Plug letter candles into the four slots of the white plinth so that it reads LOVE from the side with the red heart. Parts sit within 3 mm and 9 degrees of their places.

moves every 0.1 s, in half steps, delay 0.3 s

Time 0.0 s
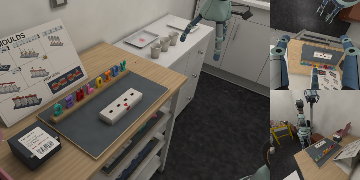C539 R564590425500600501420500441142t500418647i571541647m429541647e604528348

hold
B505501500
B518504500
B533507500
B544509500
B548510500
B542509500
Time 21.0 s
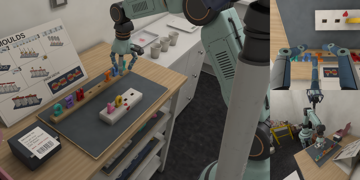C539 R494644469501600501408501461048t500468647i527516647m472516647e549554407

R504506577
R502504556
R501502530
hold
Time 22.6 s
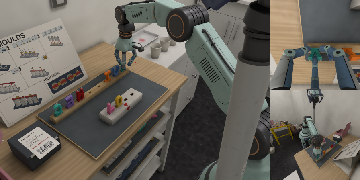C539 R496657493500600500409500459025t500480647i516509647m481511647e544573424

Rt500505500i495497500m501500500
Rt500505500i495497499
Rt500505500i494497499m500500499
Rt500505500i495497500
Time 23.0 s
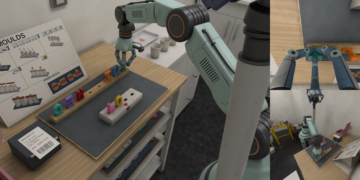C539 R496657493500600500409500459015t500486647i511507647m483510647e544573424

Rt500505500i499500500
Rt500505500
Rt500504498i494497497m506497498
Rt500509494i486491491m514492493
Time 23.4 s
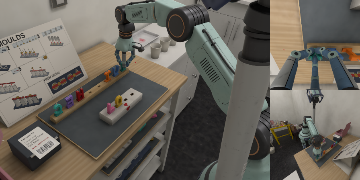C539 R496657493500600500409500459010t500491647i507504647m481511647e544573424

Rt500514491i480488486m520488489
Rt500514491i480488485m520488488
hold
hold
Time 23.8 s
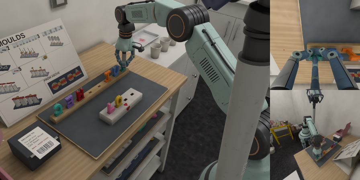C539 R496657493500600500409500459005t500494646i505503646m483510646e544573424

R500472500
R501444498
R501420485
R501412466
R504430438
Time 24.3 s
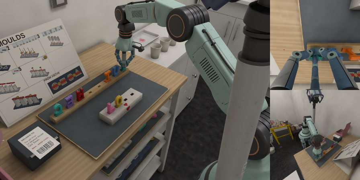C539 R496653493500600500409500459005t500494646i505503646m483510646e545571423

R505456411
R505480396
R507494393
R509500393
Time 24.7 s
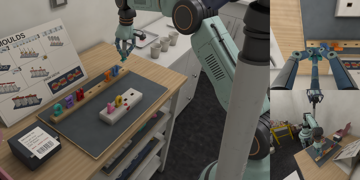C539 R497636480500600501409500459005t500494646i505503646m483510646e549557413

R509498393
R507498391498502499500
R506504394
R507526405
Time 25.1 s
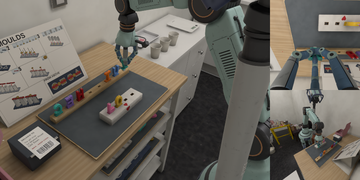C539 R498636460500600501409500459005t500494646i505503646m483510646e556544398

R505546422
R505554455
R501552485
R500532500
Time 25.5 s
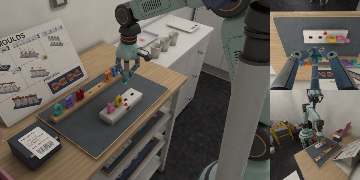C539 R500641436500600501408500460005t500494646i505503646m483510646e560538388

R499510502
hold
hold
hold
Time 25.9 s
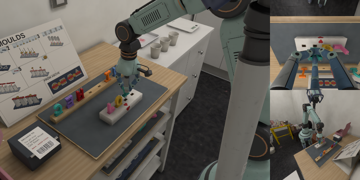C539 R500648434500600500408500460005t500494646i505503646m483510646e558539390

R499504502498494499500
R501508503496490501500
R501510503
R500510500500498500500
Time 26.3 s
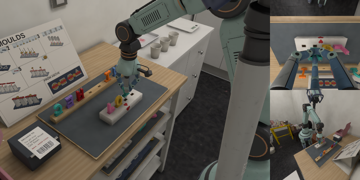C539 R500648434500600499409500459005t500494646i505503646m483510646e558540390

R500512500
R500512500
R500510500
R500510500
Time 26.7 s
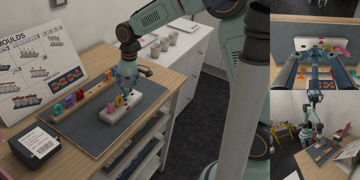C539 R500650435500600498410499456005t500494646i505503646m483510646e557540391

R500512500
R500512500
R501512498
R501508498
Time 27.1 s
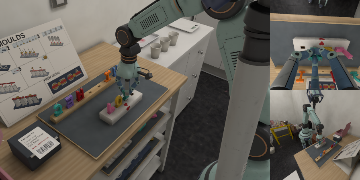C539 R500653435500600498410499456005t500494646i505503646m483510646e556541392

R500504500
hold
R500500500
hold
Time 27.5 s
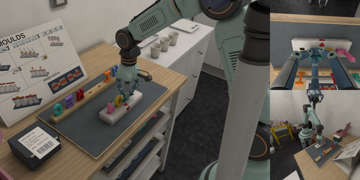C539 R500655435500600498410499456005t500494646i505503646m483510646e556542392

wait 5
R500500500t500510493i485491489m516491491
R500498500t500502497i495497495m511494496
Rt500482501i515509500m495503500
Rt500479501i522513501m489507501
Rt500476501i523515502m487508501
Rt500488500i513508501m492505500
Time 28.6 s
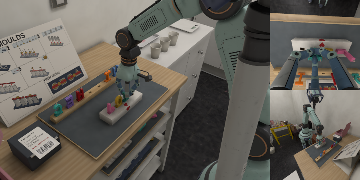C539 R500654435500600498410499456007t500491645i506503645m483509646e556541392

Rt500496500i505503500m497502500
R500496500
R499482502i499500500
R496466501
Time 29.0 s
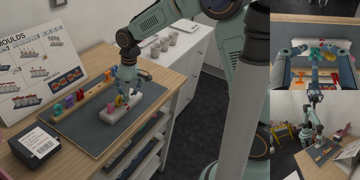C539 R500654435500600498410499456049t500467646i528516646m472516646e556541392

R478448497
R456440494
R430460489500502500500
R406486485
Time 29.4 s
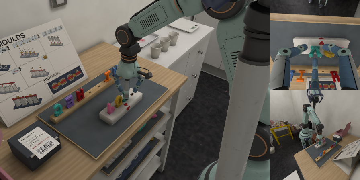C539 R500649435500600498410499456049t500468646i528516646m472517647e557540390

R396504482500502500500
R394508481502502501500
R397510480502504501500
R395510479
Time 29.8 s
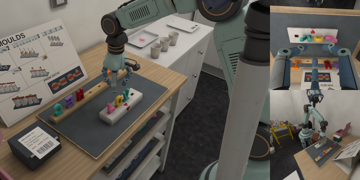C539 R480642431500600499410500457049t500468646i527516646m472517647e548545391

R399510481m501499500
R405510483501502503500
R420508486
R441506488
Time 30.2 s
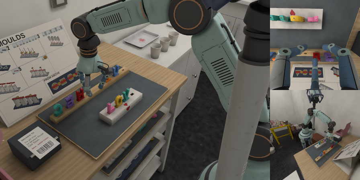C539 R460644427501600499409500459049t500468646i527516646m472517647e533557393

R468504494
hold
hold
hold
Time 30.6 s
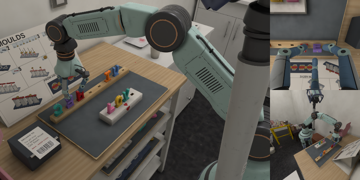C539 R445645424500600500409500460048t500468646i527516646m473516647e523566392

R500516500t500505500i496497500m504498500
R500534500
R503538499501502498500t500505500i496497500m504498500
R503532499t500505500i496498500m504498500
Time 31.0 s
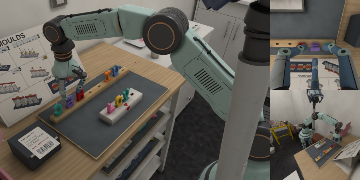C539 R445646424500600500409500460047t500468646i527516646m473516647e523566393

R503518499t500505500i496498500m504498500
Rt500505500i496498500m504497500
Rt500505500i496497500m504497500
Rt500505500i496497500m504497500
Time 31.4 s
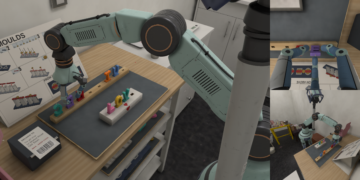C539 R445653424501600500408501460035t500475646i522513646m478513647e522568393

Rt500505500i496497500m504498500
Rt500505500i496498500m502499500
Rt500505500i496498500m500500499
Rt500505500i496498500
